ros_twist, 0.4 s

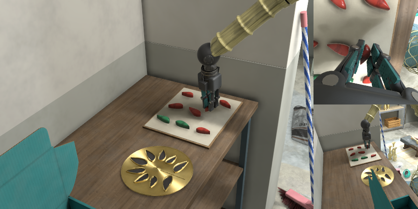R 739 -181 78, -1 -10 -100, -98 19 -1, 18. Camera 152 960 896, 51 -67 -54, -82 -57 -6

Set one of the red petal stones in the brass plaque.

twist: {linear: {x: 0.012, y: 0.051, z: 0.000}, angular: {x: 0.00, y: 0.00, z: 0.07}}
gripper: {position: 0.009}
